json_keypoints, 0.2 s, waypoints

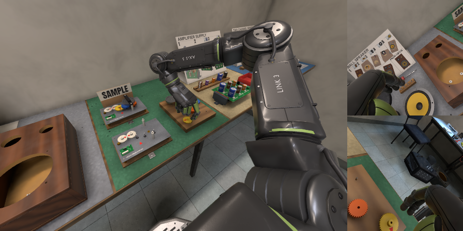R 402 -309 78, 0 0 -100, -91 -41 0, 54, tips 15 13 124, 24 81 126, 6 82 125, -10 40 66, -21 39 60. L 249 346 354, 0 0 -100, -100 0 0, 96, tips 15 12 123, 21 -106 124, 4 -106 125, -13 -107 122, -28 -104 102. Base. Head -33 42. Camera 90 -45 432, 62 -40 -67, -54 -84 0
{"right": {"points": [401.5, -308.8, 198.2, 435.7, -293.7, 78.4, 368.4, -323.8, 78.1], "thumb": [14.9, 12.8, 124.4], "index": [23.7, 81.4, 125.7], "middle": [6.4, 81.6, 125.3], "ring": [-9.8, 40.2, 66.4], "little": [-21.3, 39.5, 59.8]}, "left": {"points": [249.0, 346.2, 473.5, 191.2, 345.8, 353.4, 307.2, 346.0, 353.6], "thumb": [15.0, 12.0, 123.1], "index": [21.1, -105.6, 124.2], "middle": [4.0, -106.2, 125.3], "ring": [-12.6, -106.9, 121.5], "little": [-28.2, -104.4, 102.2]}, "base": [0.0, 0.0, 0.000], "head": [-0.575, 0.737]}

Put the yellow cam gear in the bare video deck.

{"right": {"points": [399.6, -320.6, 189.7, 434.4, -308.6, 69.6, 364.2, -331.5, 69.7], "thumb": [15.0, 12.5, 124.4], "index": [23.8, 80.6, 125.8], "middle": [6.4, 81.5, 125.3], "little": [-21.0, 39.5, 59.9]}, "left": {"points": [248.8, 345.8, 473.7, 191.0, 345.5, 353.6, 307.0, 345.7, 353.8]}, "base": [0.0, -0.1, 0.000], "head": [-0.572, 0.737]}
